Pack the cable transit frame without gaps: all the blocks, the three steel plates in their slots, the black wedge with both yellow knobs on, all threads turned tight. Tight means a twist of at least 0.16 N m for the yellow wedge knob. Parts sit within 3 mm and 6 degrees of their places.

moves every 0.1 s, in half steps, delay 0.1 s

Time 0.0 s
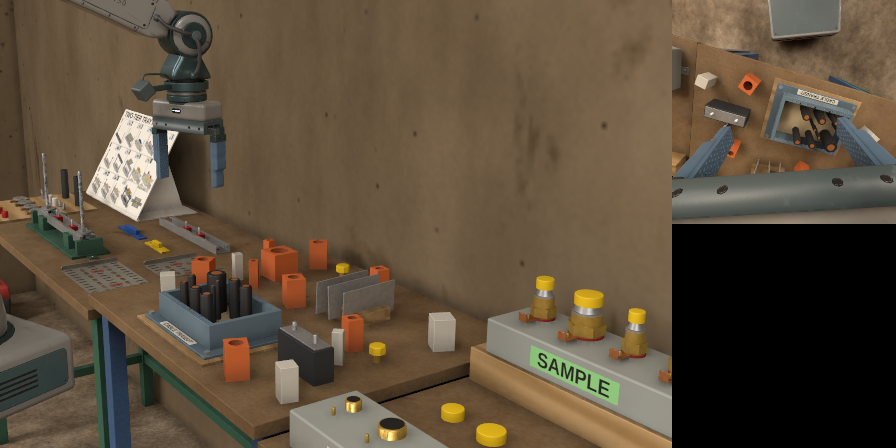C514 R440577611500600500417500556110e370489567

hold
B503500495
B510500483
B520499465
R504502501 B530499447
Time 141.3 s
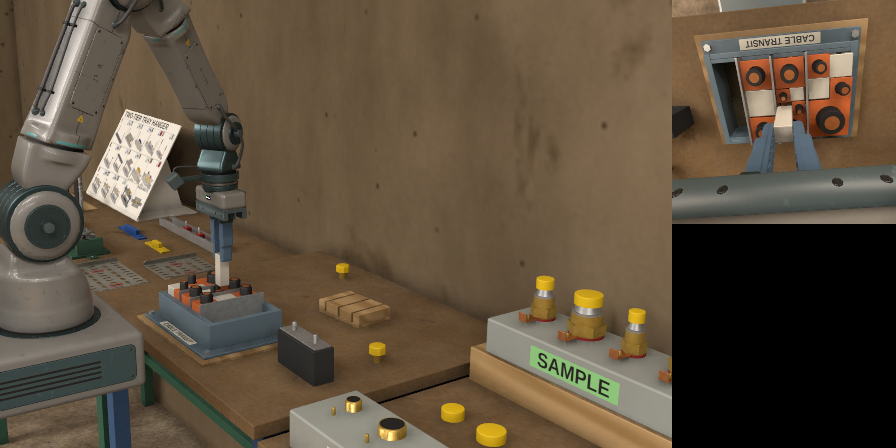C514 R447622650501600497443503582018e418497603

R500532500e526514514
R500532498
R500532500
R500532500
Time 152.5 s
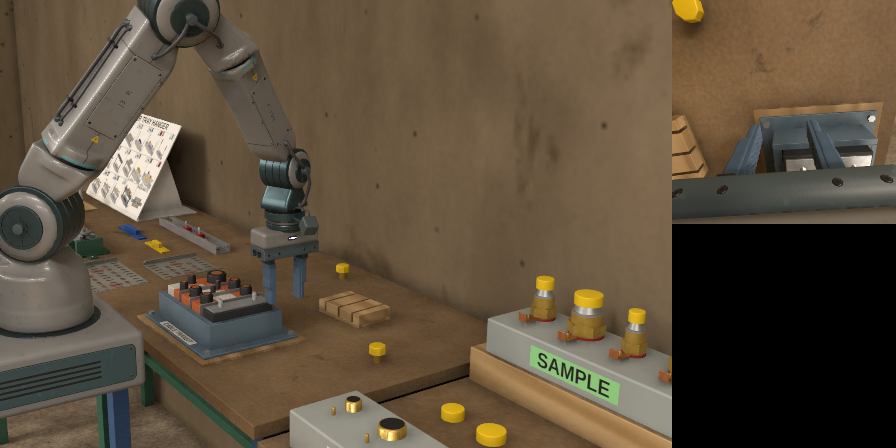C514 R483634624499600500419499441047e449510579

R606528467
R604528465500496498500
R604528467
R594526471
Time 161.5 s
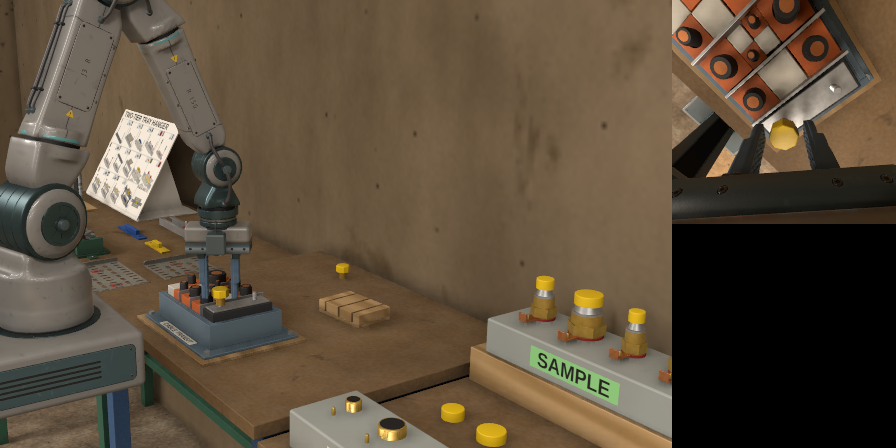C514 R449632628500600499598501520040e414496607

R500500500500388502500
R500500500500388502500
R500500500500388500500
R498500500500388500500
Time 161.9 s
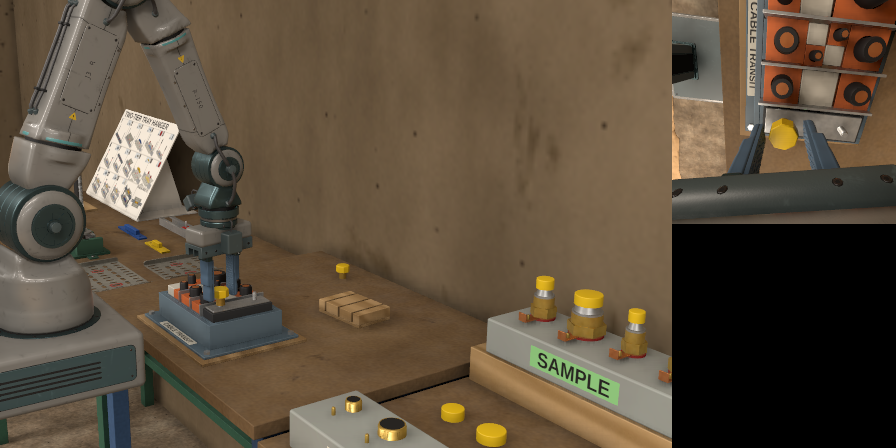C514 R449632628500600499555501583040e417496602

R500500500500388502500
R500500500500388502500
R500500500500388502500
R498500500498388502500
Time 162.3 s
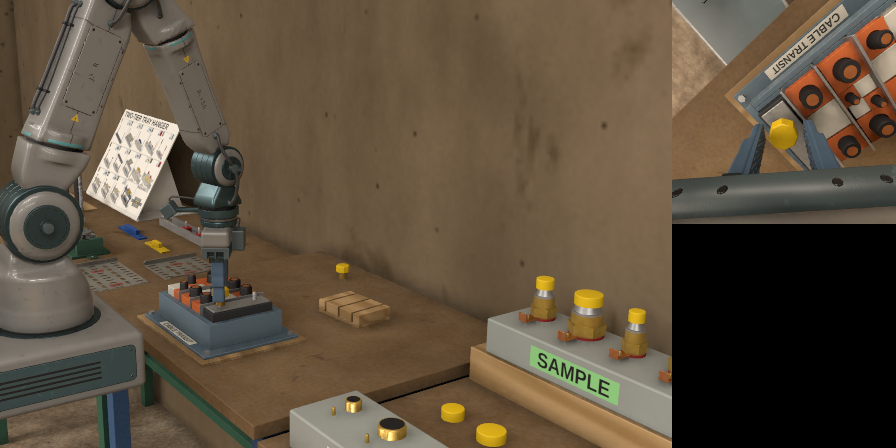C514 R449632628500600499480501598040e420496599

R500500500498388502500
R500500500500388502500
R500500498500388502500e520502474
R500500498500388502500
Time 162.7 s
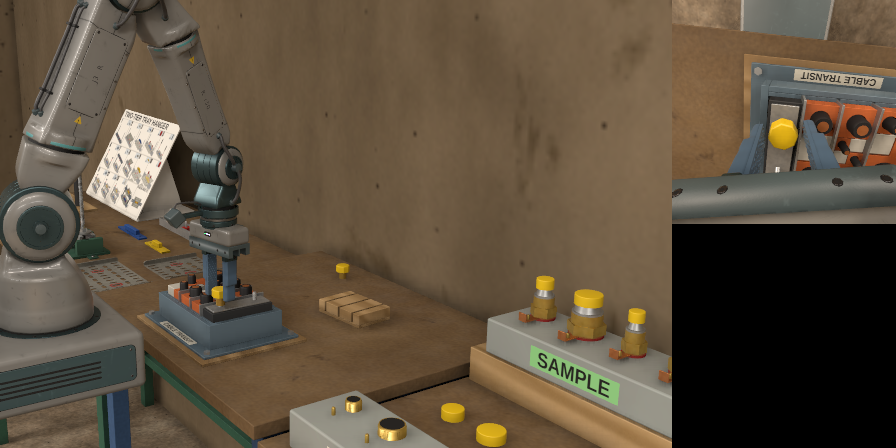C514 R449632628499600498416501555040e423497595

R502500500500388502500
R500500502500388502500
R500500500500388500500
R500500500502388500500
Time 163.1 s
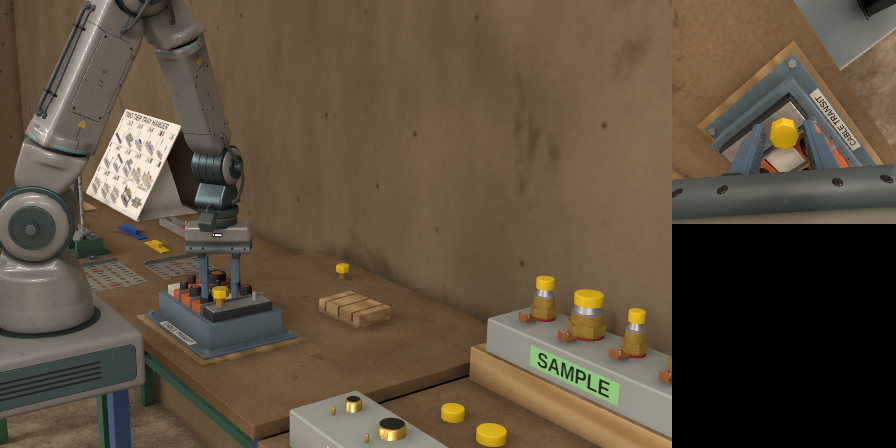C514 R449632628500600498402500480040e427498591

R500500500500388502500
R500500500500388502500
R500500500500388502500
R500500500500388502500
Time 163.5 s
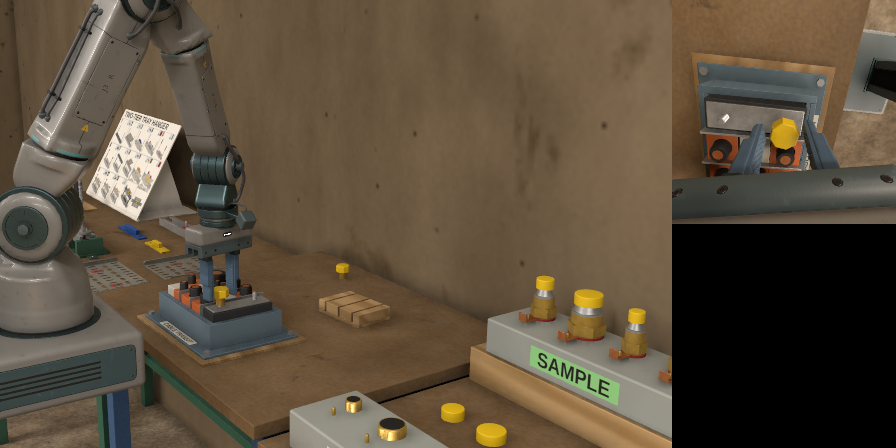C514 R449632628500600498445499416040e431499585

R500500500500388502500e532516464
R500500500500388500500
R500500498500388500500
R498500500500412502500
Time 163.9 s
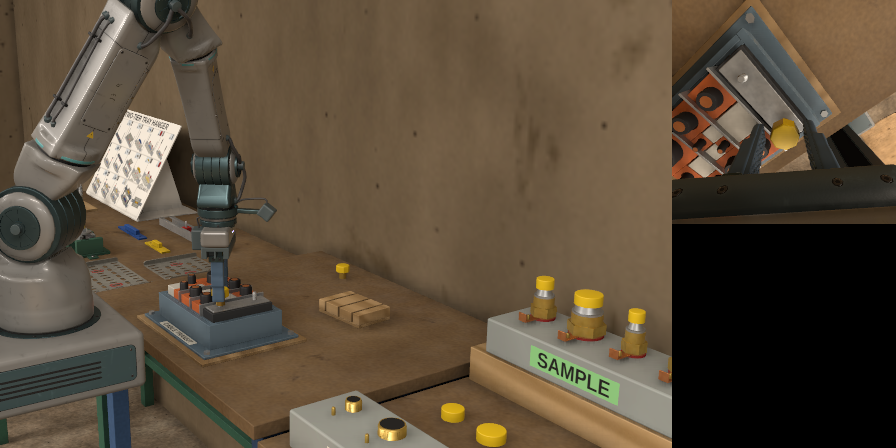C514 R449632628501600498520498402040e437502579

R500500500500454502500
hold
R500500500
R500500500500500500500
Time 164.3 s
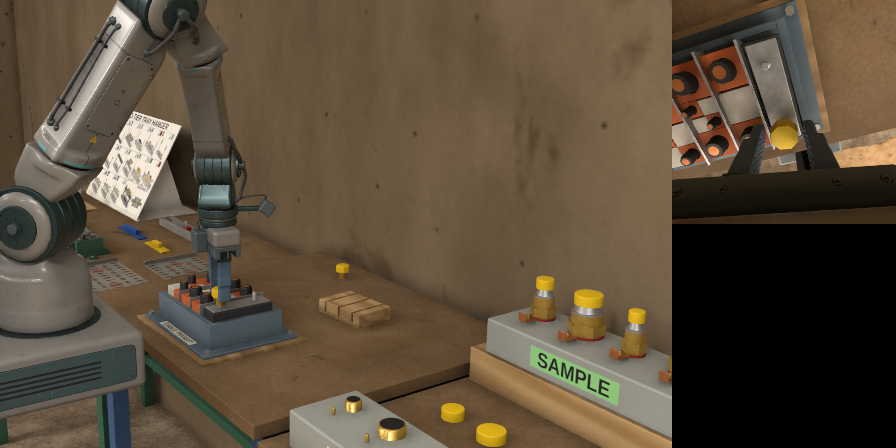C514 R449632628500600498540498408040e439504576

R500500500500500500480
hold
hold
hold
R500500500500524500500
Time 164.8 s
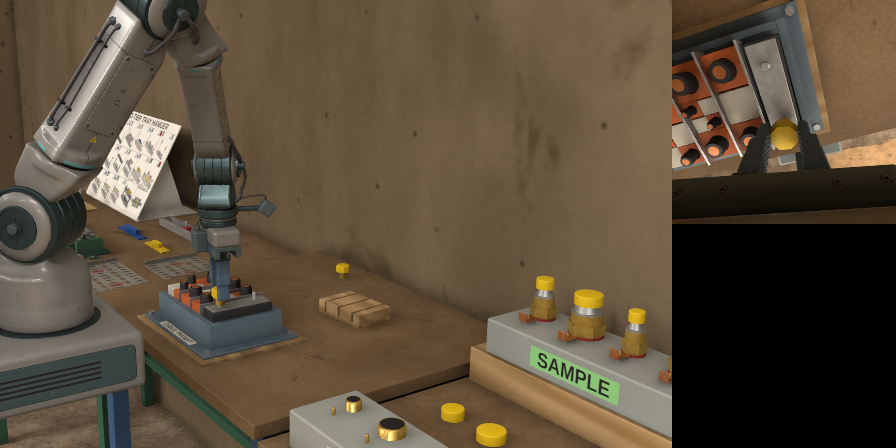C514 R449632628500600498540498408028e439504577

R500500500500566500500
R500500500500598498500
R500500500500610498500
R500500500500612498500
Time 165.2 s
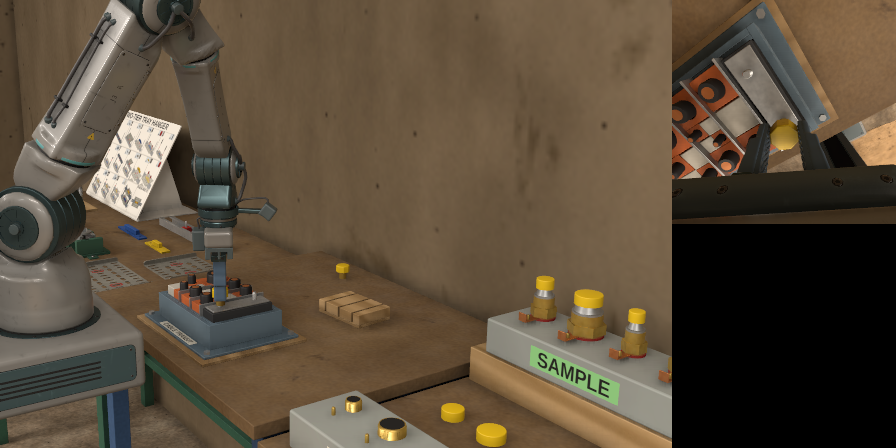C514 R449632628500600499493499400028e434501582

R500500500500612498500
R500500500498612498500
R500500500498612498500
R500500500500612498500
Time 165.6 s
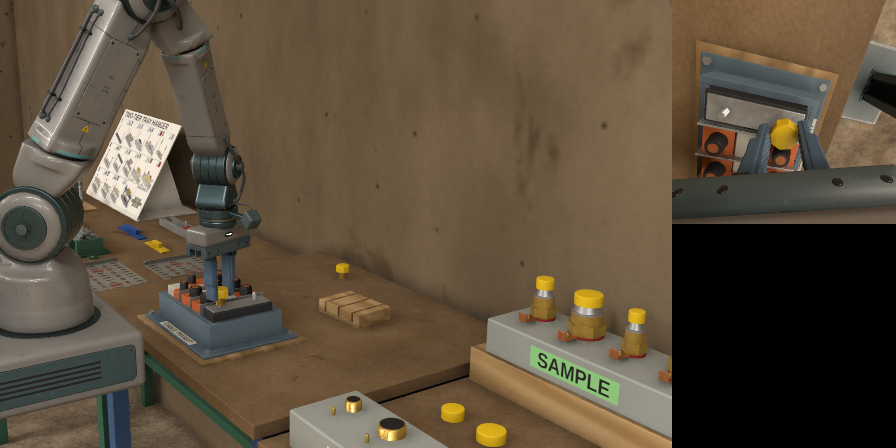C514 R449632628500600498425499434028e429498588

R500500500500612498500
R500500500500612498500
R500500500500612498500
R500500500500612498500e486496518
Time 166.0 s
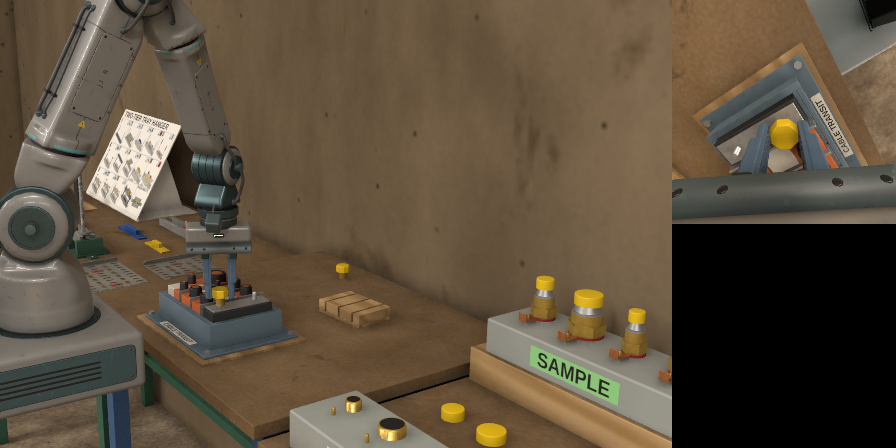C514 R449632628499600498400499506028e425497593

R500500500500612498500
R500500500500612498500
R500500500500612496500
R500500500498612496500
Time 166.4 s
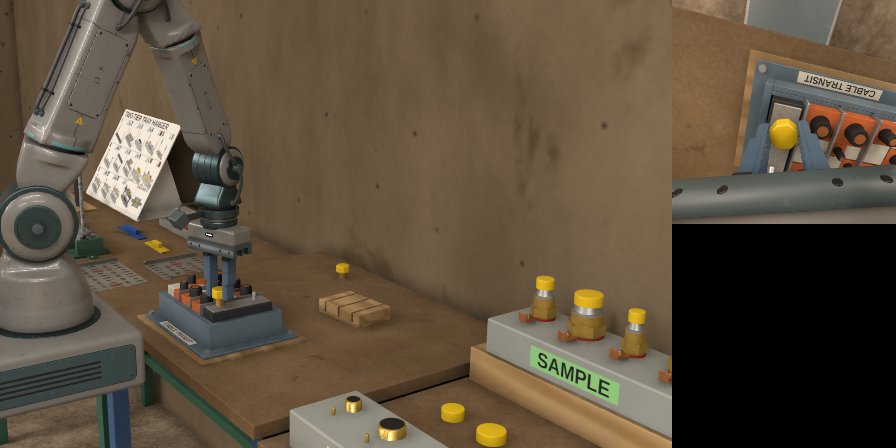C514 R449632628499600499434500575028e422496597

R500500500498612498500
R500502500500614498500
R500502498500614498500
R500502498500612498500
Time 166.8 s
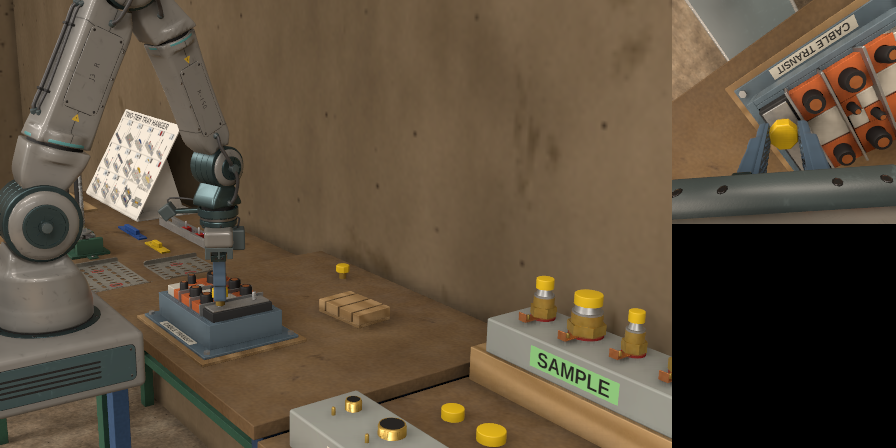C514 R449632628500600499507501600028e419496601

R500502500500612500500
R500500500498612500500
R500500500498612500500
R500500500498612500500e490502516
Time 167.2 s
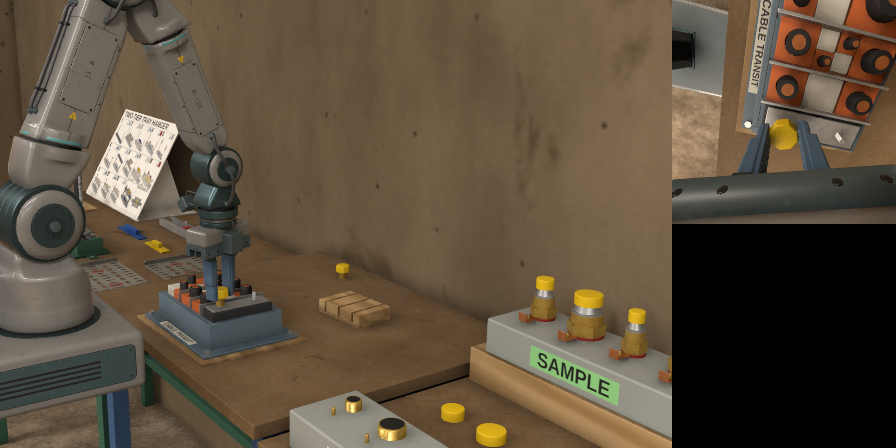C514 R449632628500600500569500573028e416496604

R500502498500612500500
R500502498500612500500
R500500500500612498500
R500500500498588498500
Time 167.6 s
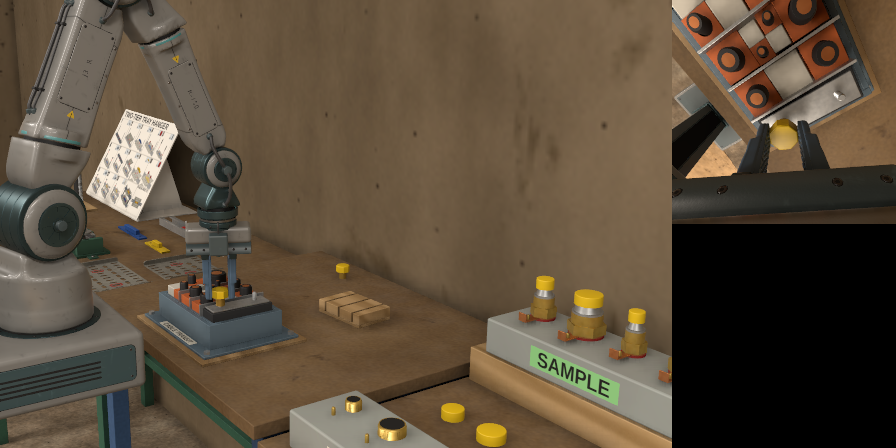C514 R449632628500600499600500493028e413496608

R500500500500548500500
hold
hold
hold
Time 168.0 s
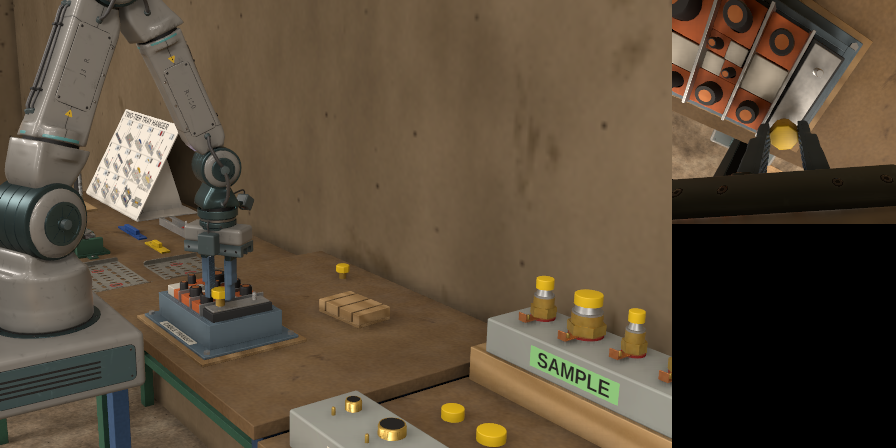C514 R449632628500600499593500463028e412496609

R500500500500500500512
hold
hold
hold
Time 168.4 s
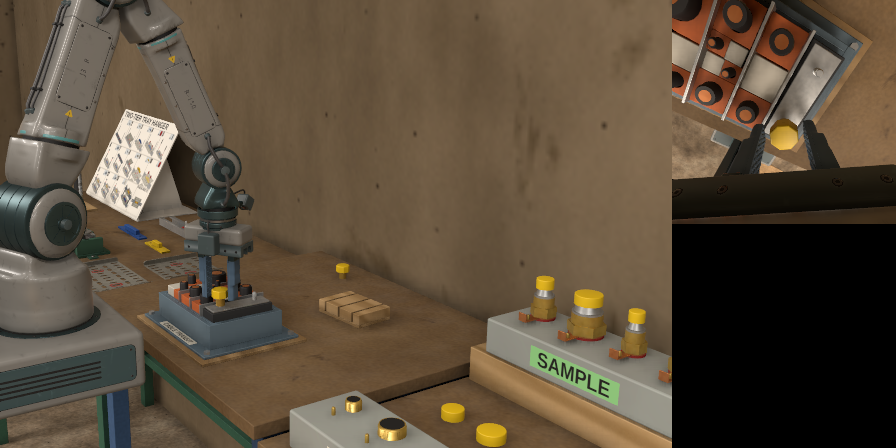C514 R449632628500600499593500463040e412496609

R500500500500476500500
R500500500500434500500
R500500500500402500500
R500500500500388502500
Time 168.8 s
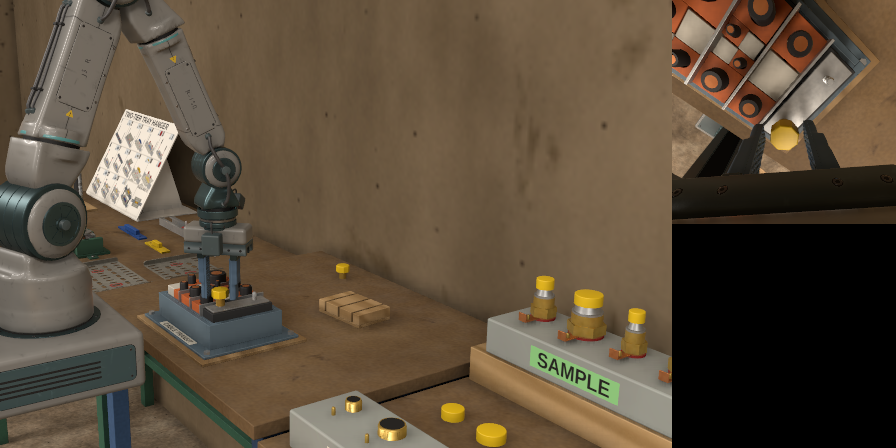C514 R449632628500600499600500500040e413496607

R500500500498388502500
R502500500500388502500
R500500500500388502500
R500500500500388502500
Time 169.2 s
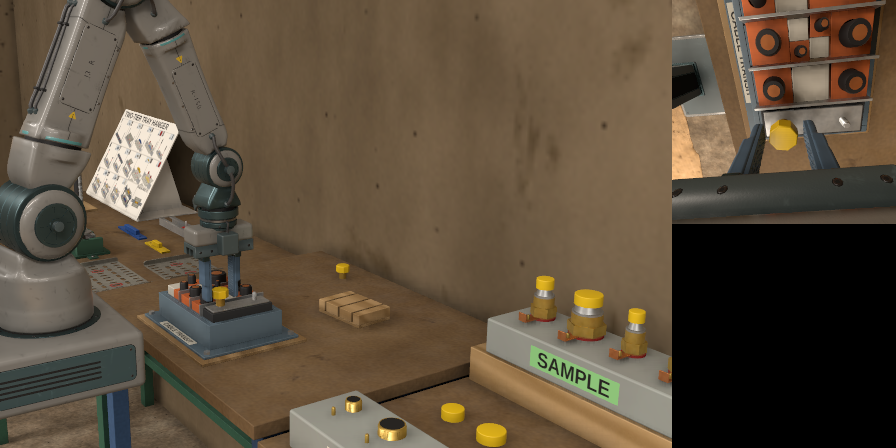C514 R449632628499600499570501571040e417496604

R500500500500388502500
R500500500500388502500
R500500498500388502500
R498500498500388502500
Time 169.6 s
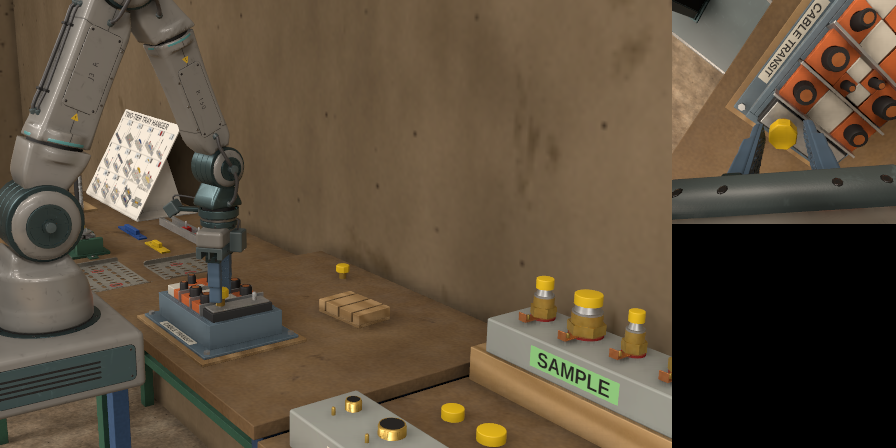C514 R449632628499600498499502600040e419496600

R498500500500388502500e518502476
R500500500500388500500
R502500500500388500500
R500500500500388502500
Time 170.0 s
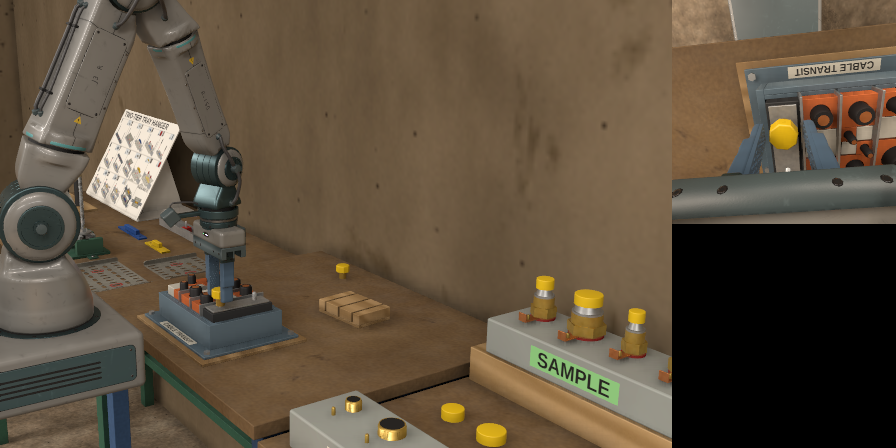C514 R449632628500600498429501570040e423497596

R500500500500388502500
R500500500500388502500
R500500500500388502500
R500500500500388502500
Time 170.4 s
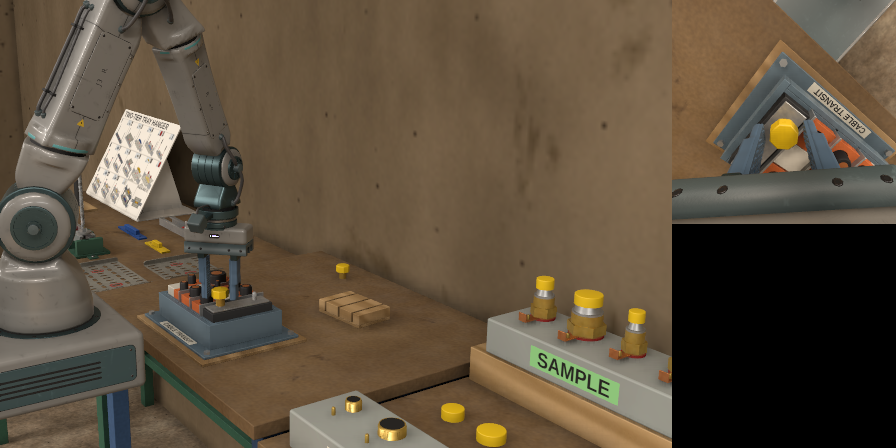C514 R449632628500600498400500499040e426498592

R500500500500388500500
R500500500500388500500
R498500500500388500500e526510470
R500500500500388502500
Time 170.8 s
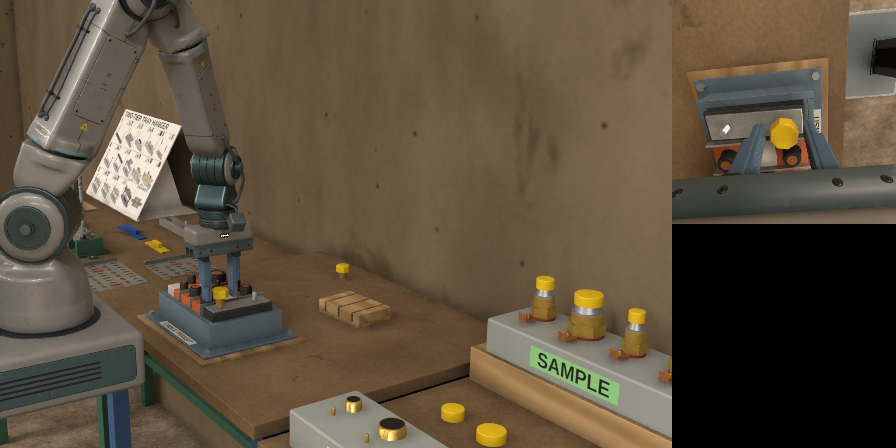C514 R449633628500600498430499429040e431499587

R500500498500388502500
R500500500500388502500
R500500500500388502500
R500500500500388502500
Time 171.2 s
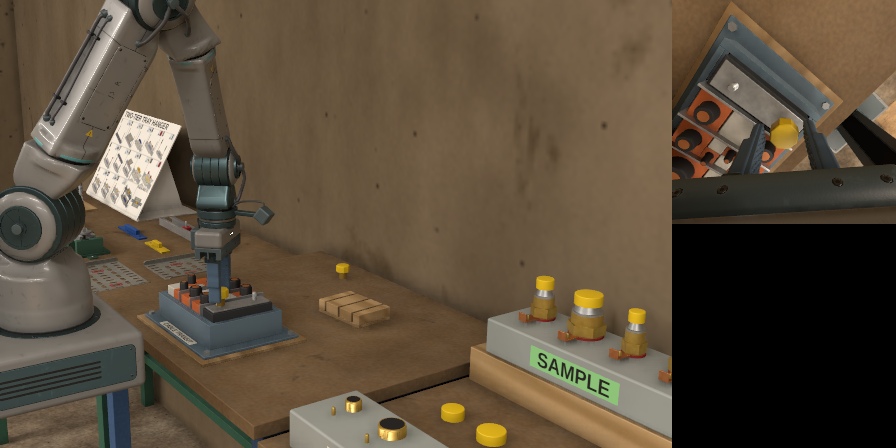C514 R449632628500600498491498400040e435501582

R500500500500412500500
R500500500500452500500
hold
hold
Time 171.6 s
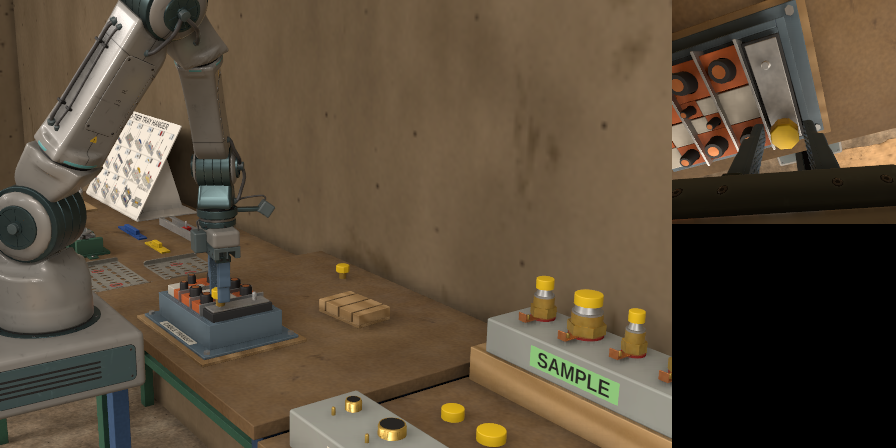C514 R449632628500600498541498409040e440504576

R500500500
R500500500500502500480
hold
R500500500
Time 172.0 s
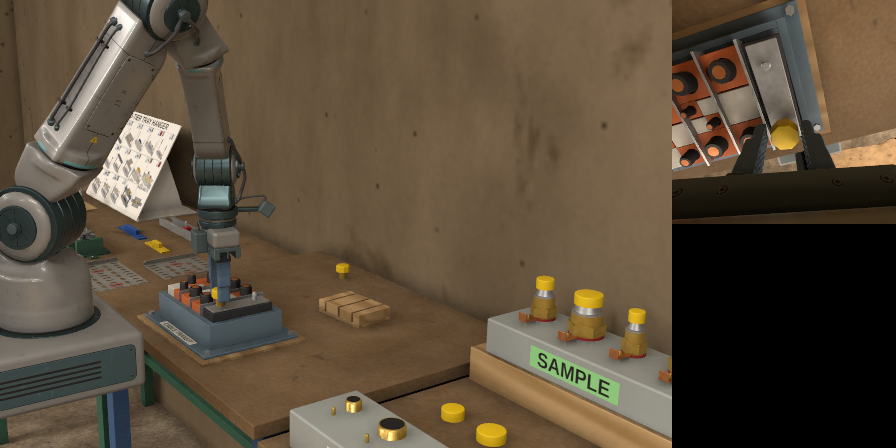C514 R449632628500600498540498408028e440504576

hold
R500500500500524500500
R500500500500564500500
R500500500500598498500
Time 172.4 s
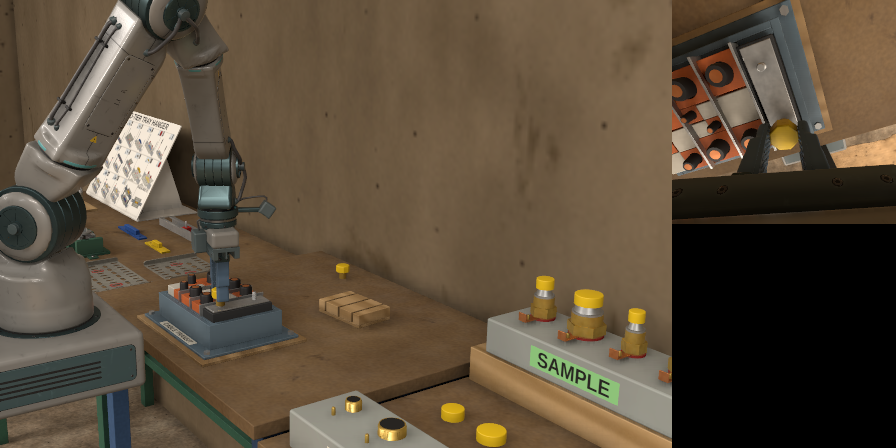C514 R449633628500600499522499402028e438503578

R500500500500610498500
R500500500500612498500
R500500500500612498500
R500500500498612498500
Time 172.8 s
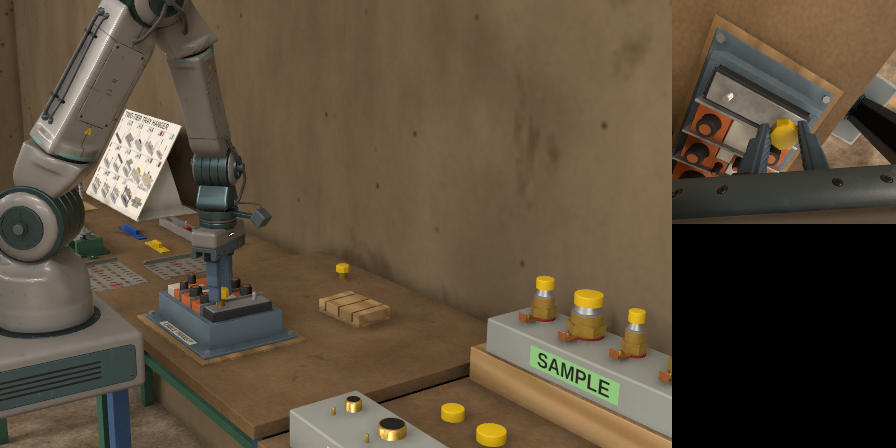C514 R449633628500600499447499415028e432499585

R500500500498612498500
R500500500500612498500
R500500500500612498500
R500500500500612498500
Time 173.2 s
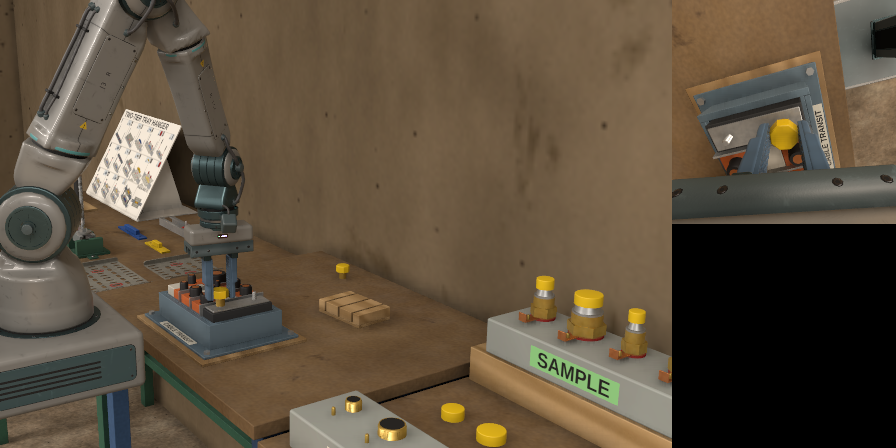C514 R449633628500600498405499468028e428498590

R500500500500614498500
R500500500500612498500
R500500500500612498500
R500500500500612498500e486498516
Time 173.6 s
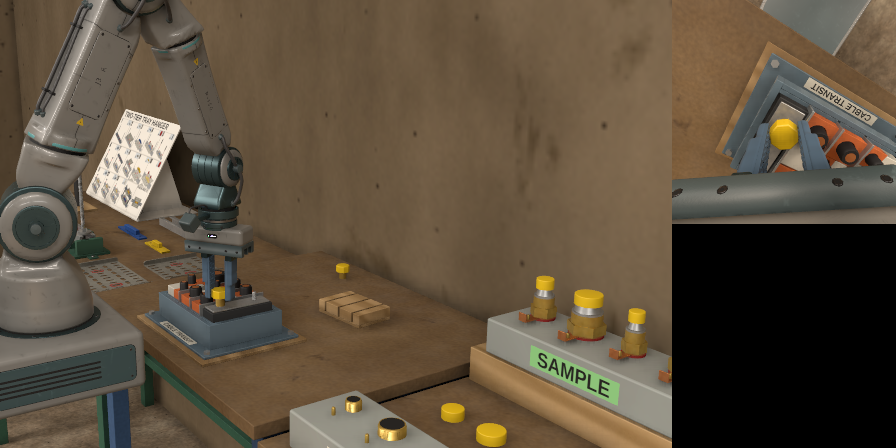C514 R449633628499600498415500553028e424497596

R500500500500612498500
R500500500500612498500
R500500500498612498500
R500500500498612498500
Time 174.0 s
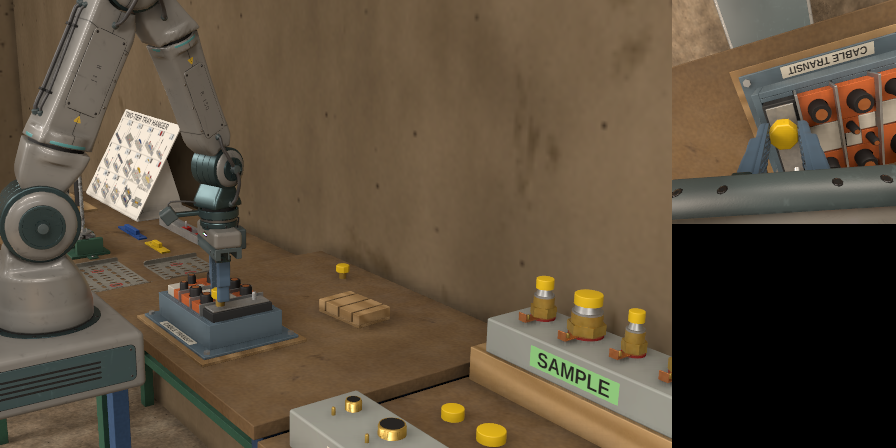C514 R449633628499600499477501597028e421496599

R500500498500612498500
R500500498500612498500
R500500498500612498500
R500500500498612500500
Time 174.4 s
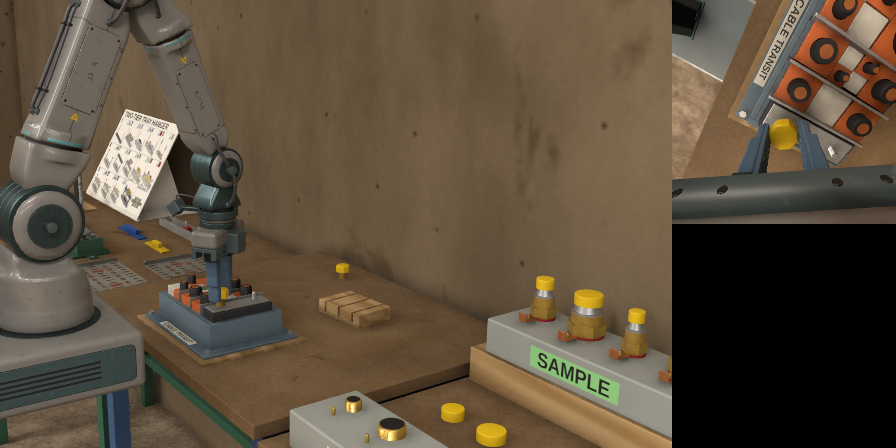C514 R449633628500600499553501585028e417496603

R500500500498614500500
R500500500500612500500
R500500500500612498500
R500500500500612500500e490502518
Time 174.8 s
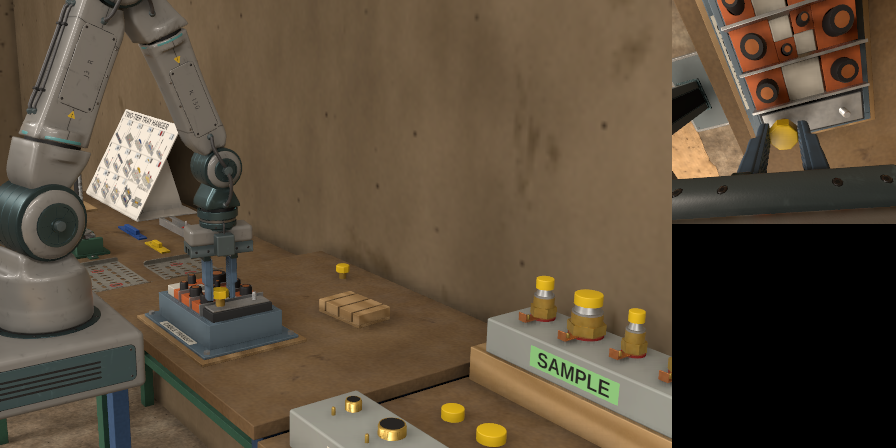C514 R449633628500600500595500532028e415496606

R502500500498612500500
R502500500500588500500
R500500500500548498500
hold
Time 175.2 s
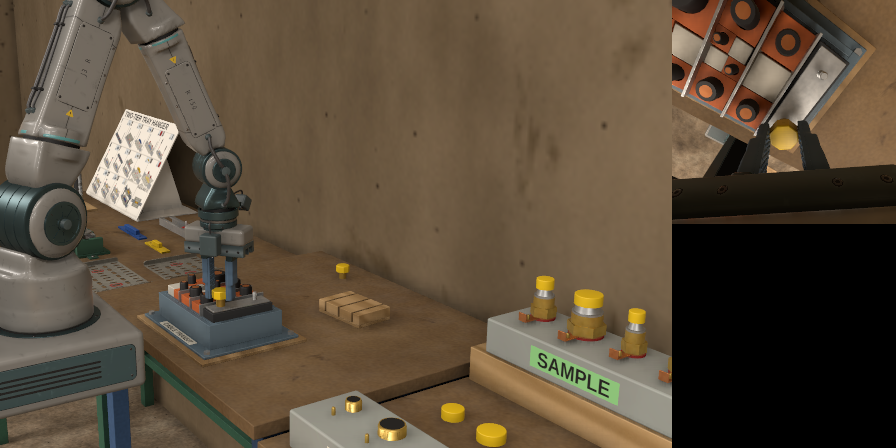C514 R449633628500600499593500464028e412497610

hold
hold
R500500500500500500512
hold
hold
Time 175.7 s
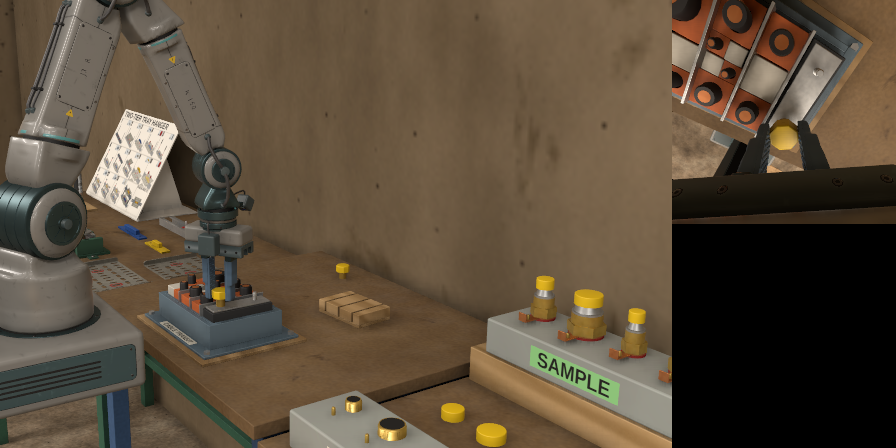C514 R449633628500600499593500463040e412497610

hold
R500500500500476500500
R500500500500434500500
R500500498500402500500
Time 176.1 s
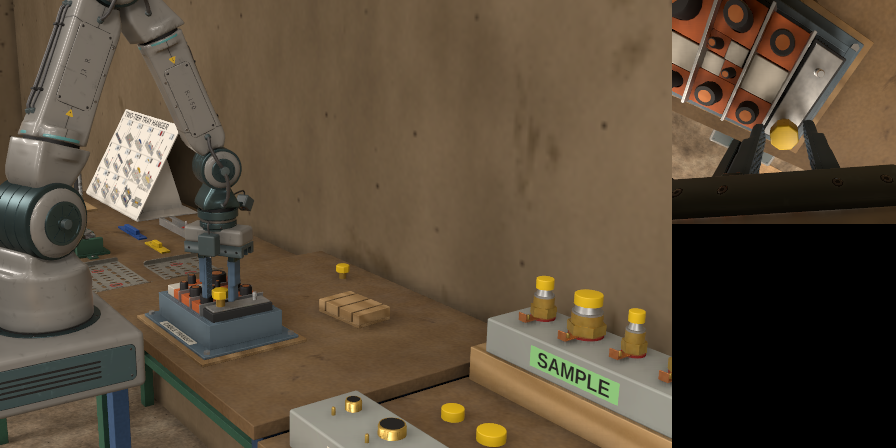C514 R449633628500600499596500473040e413496609

R500498498500390502500
R500498500500388502500
R500500502500386502500
R500502500500386502500
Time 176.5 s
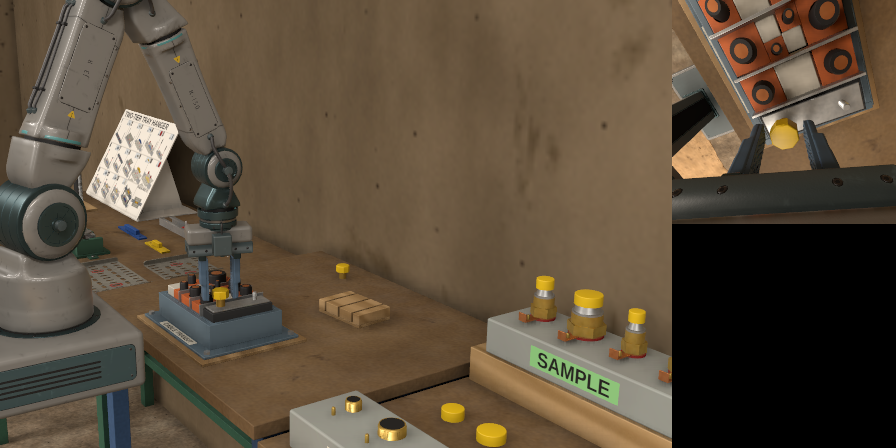C514 R449633628500600499592501539040e415496606

R500500500500388502500
R500500500500388500500
R500500500500388500500
R500500498498388502500
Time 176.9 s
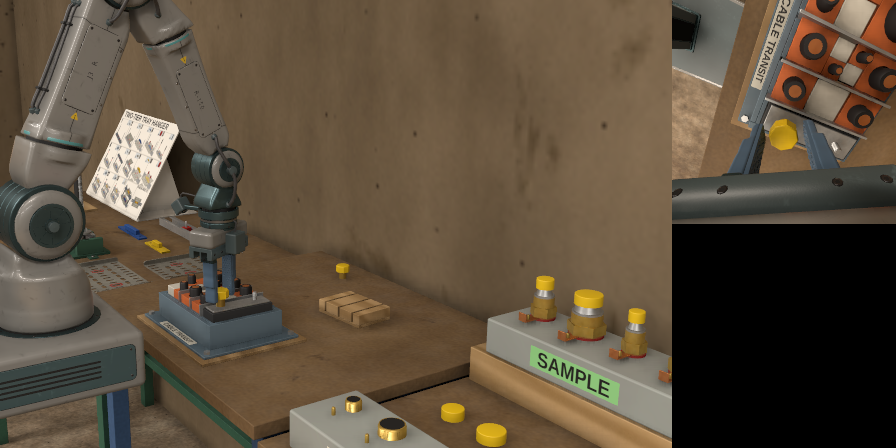C514 R449633628500600499528501596040e419496602

R500500500498388502500e520502476
R500500500500388502500
R500500498500388502500
R500500498500388502500
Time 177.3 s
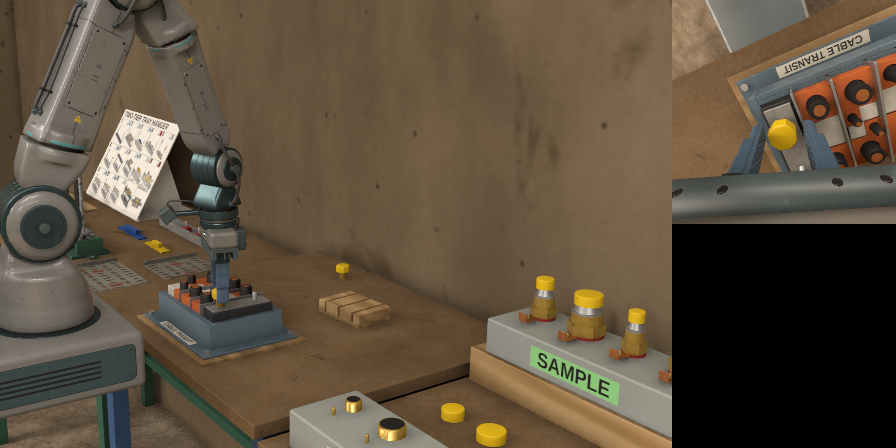C514 R449633628500600498452501588040e423497597

R500500500500388502500
R500500500500388502500
R500500500500388502500
R500500500500388502500
